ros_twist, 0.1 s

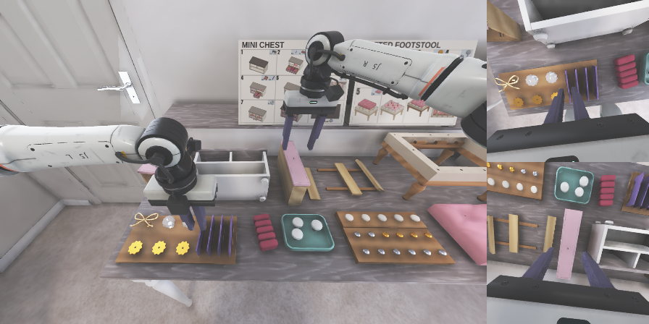R 582 -175 178, 1 0 -100, -1 100 0, 72. L 359 121 87, 0 0 -100, -1 -100 0, 19. Base. Head 0 42. Camera 154 0 491, 74 0 -67, 0 -100 0

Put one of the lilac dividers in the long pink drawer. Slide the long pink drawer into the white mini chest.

right_twist: {linear: {x: 0.000, y: 0.000, z: -0.110}, angular: {x: 0.00, y: 0.00, z: 0.00}}
right_gripper: {position: 0.072}
left_twist: {linear: {x: 0.000, y: -0.005, z: -0.085}, angular: {x: 0.00, y: 0.00, z: 0.00}}
left_gripper: {position: 0.019}
cmd_vel: {linear: {x: 0.000, y: 0.000}, angular: {z: 0.00}}
head: {pan: 0.00, tilt: 0.00}
